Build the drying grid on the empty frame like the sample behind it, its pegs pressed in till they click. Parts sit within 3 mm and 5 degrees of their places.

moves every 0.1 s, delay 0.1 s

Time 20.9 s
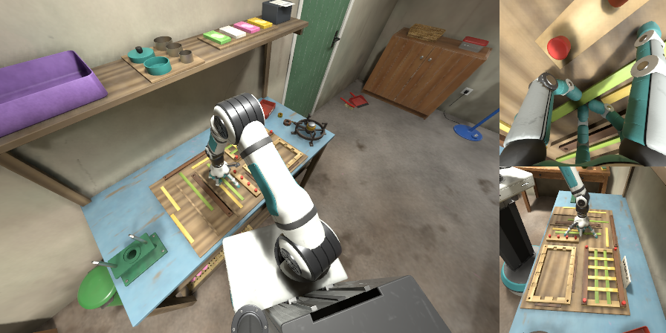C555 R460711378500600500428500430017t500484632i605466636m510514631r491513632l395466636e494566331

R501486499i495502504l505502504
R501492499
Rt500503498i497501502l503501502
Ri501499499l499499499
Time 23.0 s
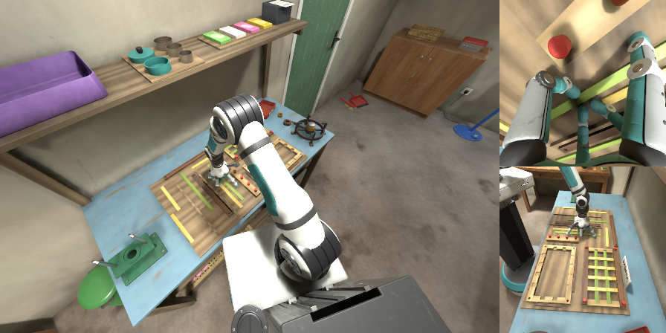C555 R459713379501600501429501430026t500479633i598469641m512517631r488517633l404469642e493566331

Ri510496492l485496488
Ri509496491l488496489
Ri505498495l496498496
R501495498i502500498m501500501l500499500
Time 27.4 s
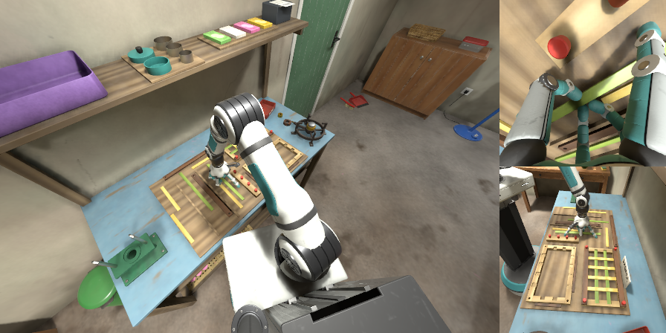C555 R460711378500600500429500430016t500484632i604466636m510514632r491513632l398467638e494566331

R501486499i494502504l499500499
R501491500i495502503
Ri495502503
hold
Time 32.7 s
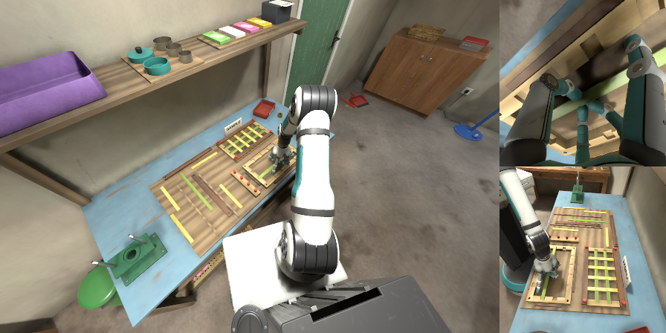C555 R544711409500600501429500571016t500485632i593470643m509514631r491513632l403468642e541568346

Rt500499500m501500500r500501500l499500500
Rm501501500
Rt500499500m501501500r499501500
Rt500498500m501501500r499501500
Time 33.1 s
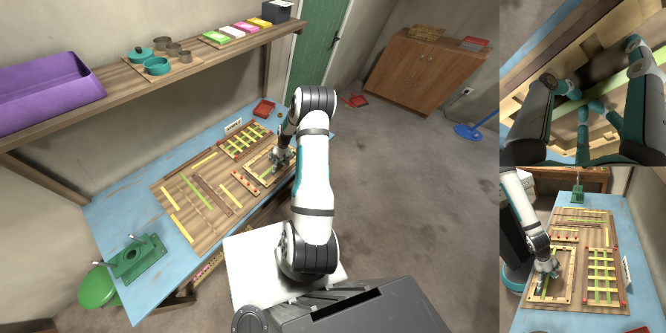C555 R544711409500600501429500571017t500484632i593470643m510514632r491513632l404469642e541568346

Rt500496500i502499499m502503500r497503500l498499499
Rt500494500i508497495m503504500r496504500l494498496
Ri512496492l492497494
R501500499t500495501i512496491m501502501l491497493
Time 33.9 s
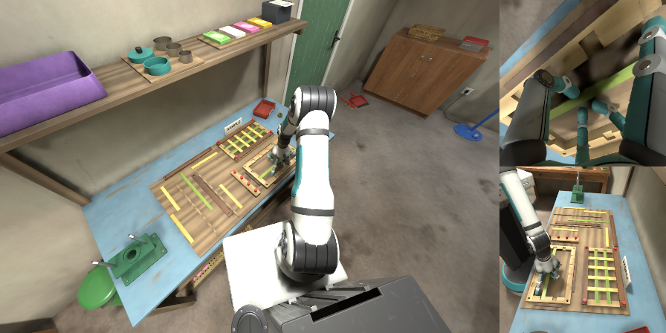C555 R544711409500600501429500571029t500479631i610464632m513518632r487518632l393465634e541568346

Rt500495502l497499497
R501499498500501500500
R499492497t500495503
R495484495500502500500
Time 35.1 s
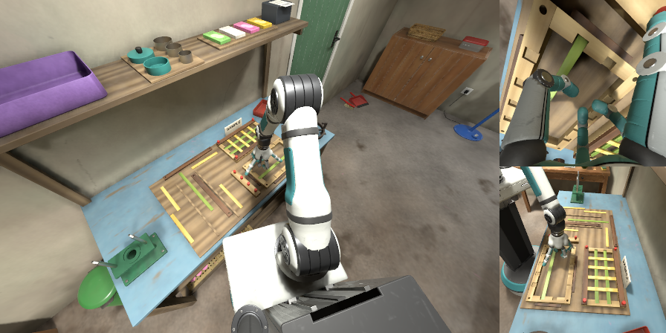C555 R514701397501600501462499592030t500477633i613463629m514519632r487519633l394466635e526557337

R452497479499519501500
R452497480499519501500
R452497480500518501500
R453498480500518501500
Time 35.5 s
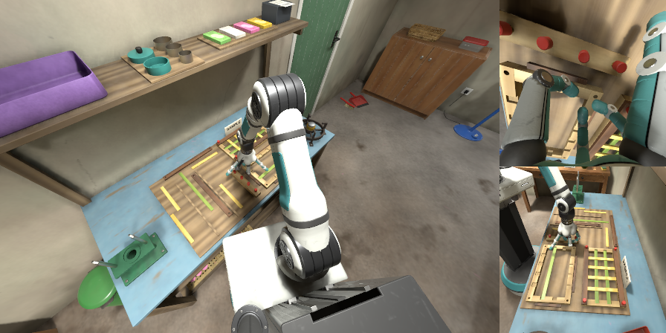C555 R494700389501600500489500599030t500477632i613463629m514519632r487519633l394466635e515555333

R453499479500518501500
R453499480500518501500
R452499480500518501500
R452500480500519501500
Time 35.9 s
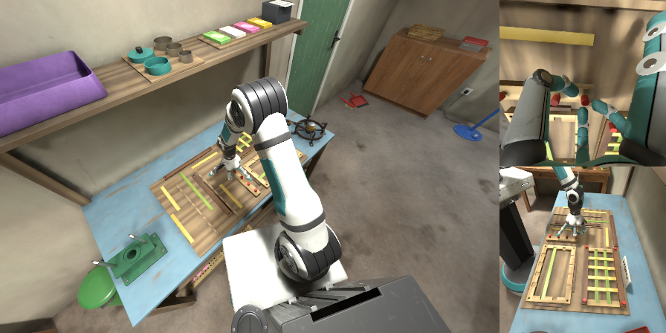C555 R473700380501600501515499599030t500477632i613463629m514519632r487519633l394465635e505555328

R453501480500519501500
R453502480500518501500
R453502480500518501500
R453503480499518501500
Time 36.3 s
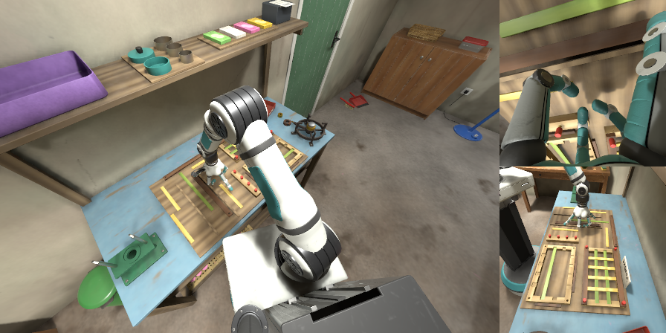C555 R452700372501600501541499591030t500477632i613463629m514519632r487519633l394465635e494557323

R455504481499517501500
R459505482500516501500
R465506484500514501500
R471506487500512501500
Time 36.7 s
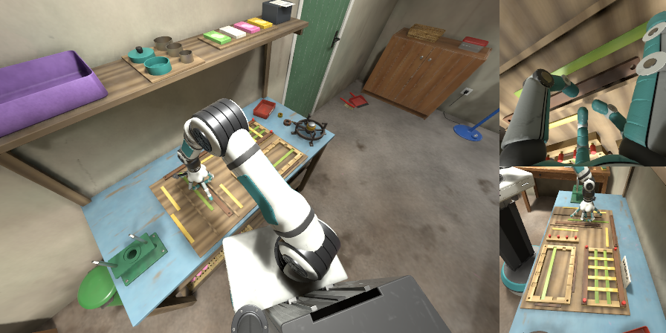C555 R434703364500600500562499578030t500477632i613463629m514519632r487519633l394465635e485562320

R478507490500509501500
R485507493500506500500
R492504496500503500500
hold
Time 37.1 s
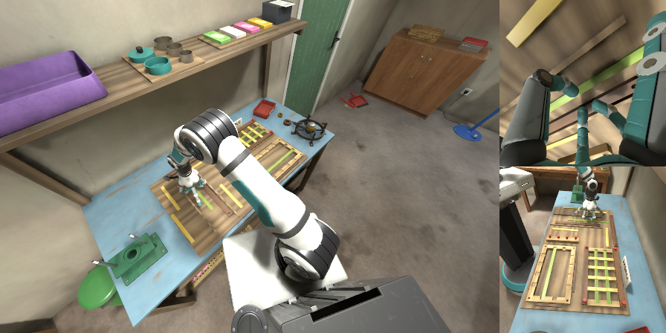C555 R425706361501600500571499570030t500477632i613463629m514519632r487519633l394465635e479567318

hold
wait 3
R502498500
hold
hold
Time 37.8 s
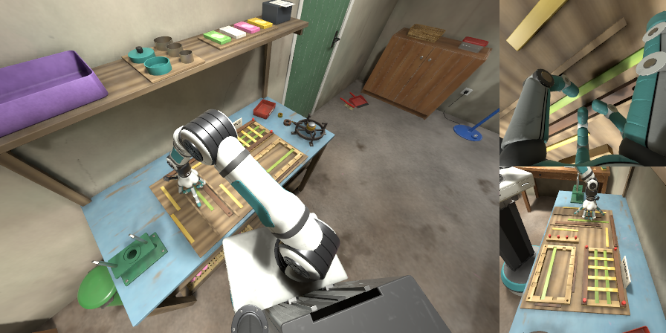C555 R425706361500600500571500570030t500477632i613463629m514519632r487519633l394465635e478568318

hold
R501505500
R501511499
R502515499
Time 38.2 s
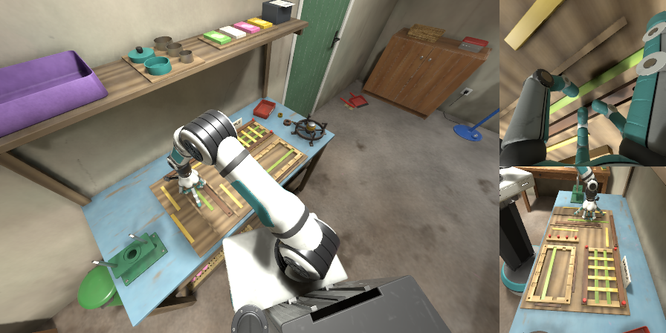C555 R425708361500600500571500570030t500477632i613463629m514519632r487519633l394465635e478568318

R502515499
R502513499
R502509499
R502505499
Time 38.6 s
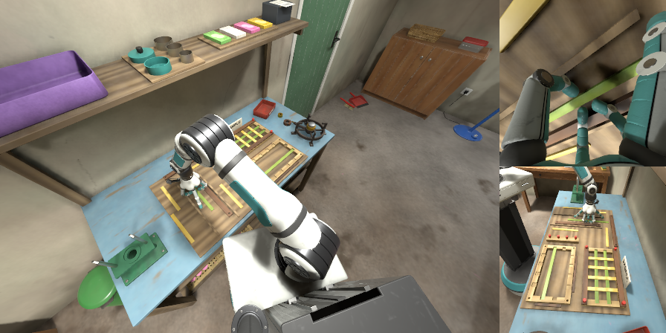C555 R425713361501600500571499570030t500477632i613463629m513518632r486518633l394465635e476572320

Rt500503500m498498500r502497500l493498494
Rt500505500m497497500r503497500
hold
Rt500505500m497497500r504497500l497499497
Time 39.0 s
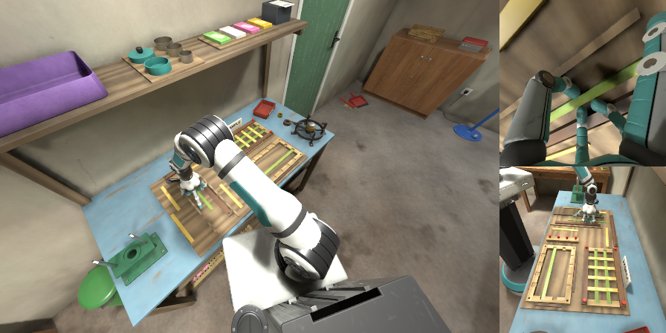C555 R425713361501600501571498570024t500480632i613463629m513516632r487516632l389464631e476573320

Rt500505500m497498501
Rt500505500m497498501r503498501
Rt500501499m499501500r501501500
Rt500502497i497501503m499499499r502500499l500500499
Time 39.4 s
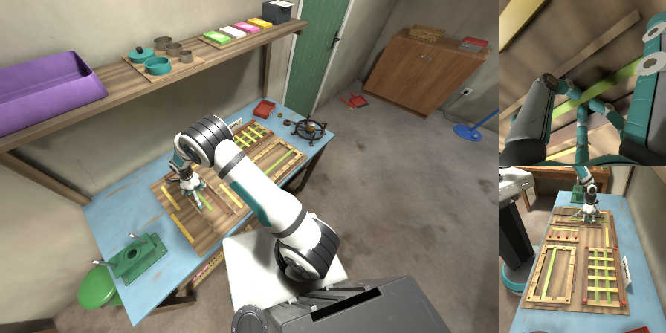C555 R424713361501600501571499570018t500484634i613463629m511514633r489514632l389464631e476573320

Rt500503497i494502505m499499498r502499499l503501503
Rt500504497i494502505l505502504
R502502499i494502505l504501504
R502498499i494502505m499499500l504501503
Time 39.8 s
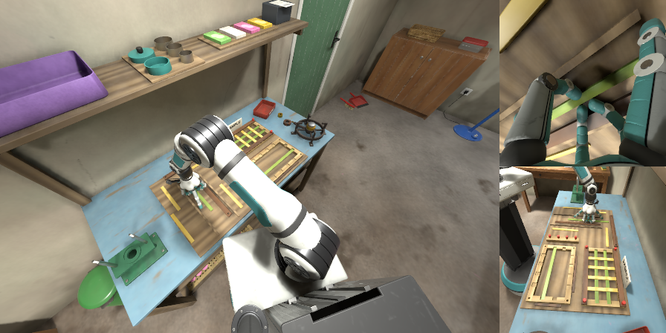C555 R425714361501600501571498570018t500483633i607465634m511513631r489513631l394466635e476573320

R502493499i494502505l505501503
R502487499i494502504r500498500l503501502
R502484499i494502504m499499499r501498499
R502485499t500501500
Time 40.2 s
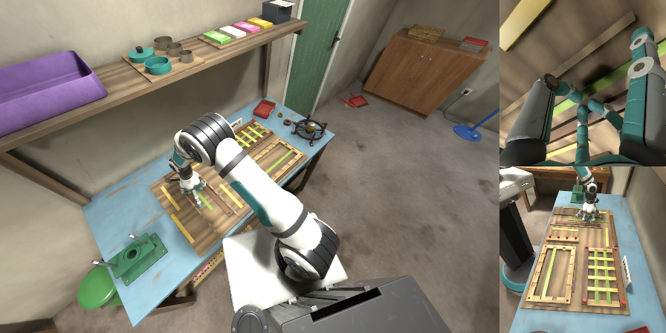C555 R425710361501600500571499570014t500487630i600467639m510513631r490513631l401468641e477571319

R501488499t500499503i514496489m500501502r500501502l486496488
Rt500502503m498498502r502498502
Rt500503502l487496489
Rt500505500m497496500r503496500
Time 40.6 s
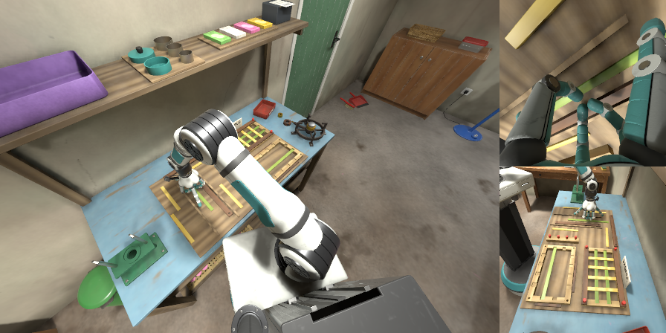C555 R425707360500600500571500570012t500488633i610464631m509512633r491512633l394466635e478568318

Rt500505500m497496500r503496500
Rt500505500m497496500r503496500
Rt500504500m497496500r504496500
Rt500499500m498499500r502498500l496499496
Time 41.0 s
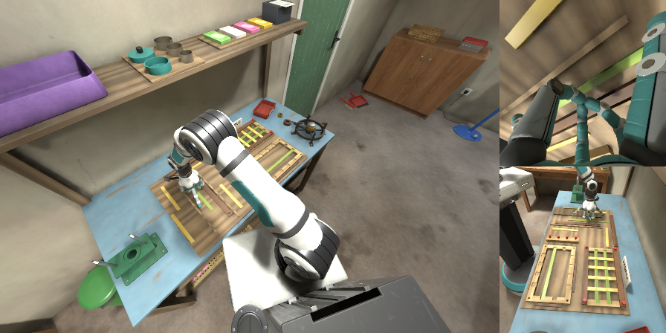C555 R425707360500600500571500570002t500494633i613464629m507508633r493508634l390464632e478568318

R501498499t500493500m500502499r499503499
R500497499t500490499m503505498r497506498
R500496499t500489500m504508499r495508499
Rt500489500m506509500r494509500
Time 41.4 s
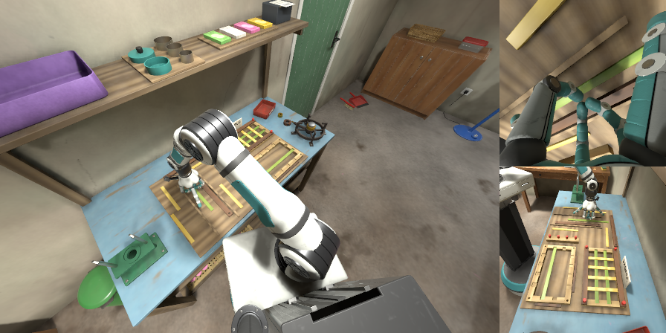C555 R425706360500600500571500570011t500486633i613464629m508510632r492510633l389464631e478568318

hold
Rm503504500
Rr499502500
hold
hold
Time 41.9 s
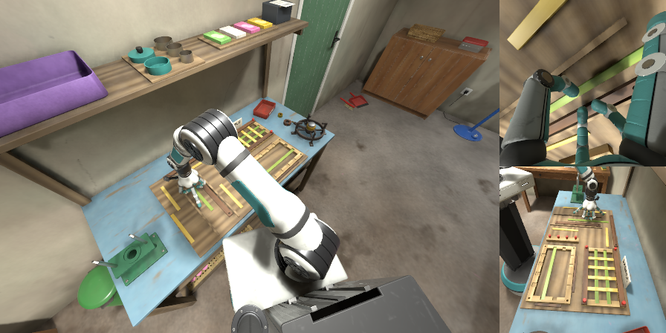C555 R425706360500600500571500570029t500477633i613464629m513518633r487518633l389464631e478567318

R501504499
R501510499
R501514499
R501515500500500501500
R501514499
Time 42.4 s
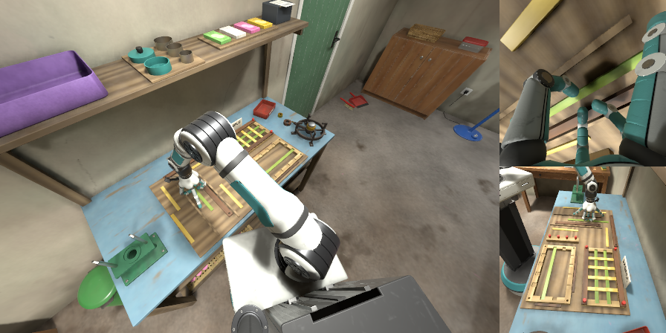C555 R425710360500600500571500570029t500477633i613464629m513518633r487518633l389464631e477570319

R501510499
R502506499
Rt500503500m499499501r502499501l498499498
Rt500505500m497497500r503497500
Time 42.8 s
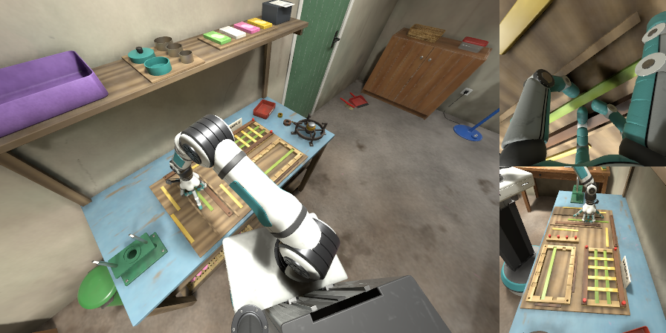C555 R424714361500600500571500570028t500478632i613464629m513518632r487517632l389464631e476573320

Rt500505500
Rt500505500m497497501r503497501
Rt500499501m497497501r503497501
R502501499r500501501
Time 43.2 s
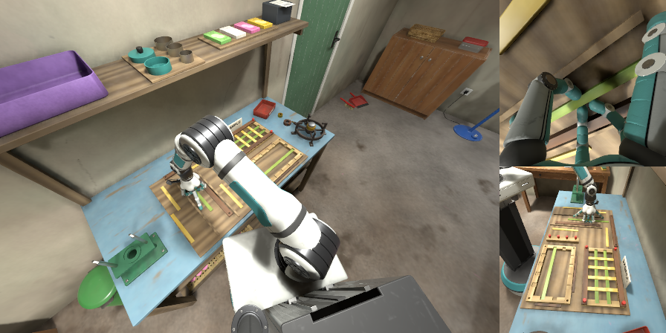C555 R424714361500600500571500570019t500483632i613464629m511514632r489514632l388464630e476573320

Rt500501500m499500500r501500500
Rt500503499i498500501m499499499r502499499l500500499
Rt500505497i494502505m499498498r503498498l503501503
Rt500504498i494502505l505502505
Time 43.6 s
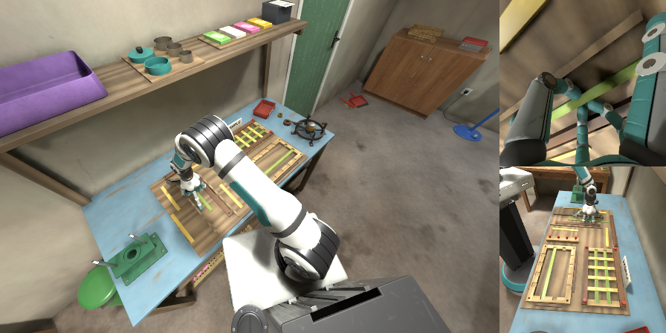C555 R424714361500600500571500570017t500483632i611464630m510513633r490513632l390464631e476573320

R502500499i494502505l505502504
R502496499i494502505l506502505
R502492499
R501487499i494502504r501497498l506502505
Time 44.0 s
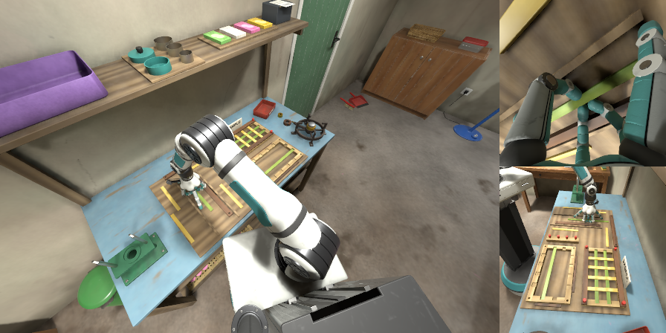C555 R425714360500600500571500570017t500484632i605466636m510513632r491514632l394466635e476573320

R501484499i494502504l503501502
R501484499i494502504
R501487500i494502504r500497498
R501493500i494502503m499497498
